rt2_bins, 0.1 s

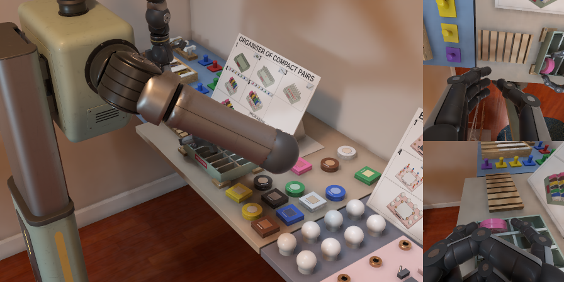R 410 105 56, 8 83 -55, 100 -7 5, 59, tips 0 -37 139, 23 -42 46, 0 40 147, -23 -43 43. L 405 292 166, 0 0 -100, 1 -100 0, 10, tips 0 15 145, 23 -13 147, 0 -13 147, -23 -13 146. Base. Camera -323 -1212 1020, 43 72 -55, 85 -53 -3

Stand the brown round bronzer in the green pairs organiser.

0 129 126 135 125 125 131 133 128 128 128 128 128 128 128 128 128 128 128 128 128 128 128 128 128 128 235 128 128 128 128 128 128 128 128 128 128 128 128 128 128 128
